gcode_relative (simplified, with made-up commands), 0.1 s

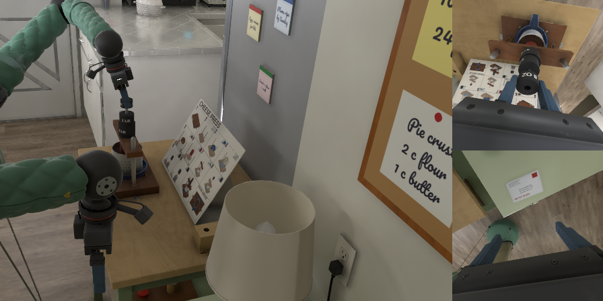R 497 -549 303, 0 0 -100, 0 -100 0, 110. L 536 246 304, 26 3 -97, -11 99 0, 41. Base. Camera 564 -1275 968, 19 86 -48, 98 -17 9

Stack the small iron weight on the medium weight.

T2 G91 G1 X-0.2 Y0.6 Z-4.7 A0.0 B0.0 C0.0 S1.4
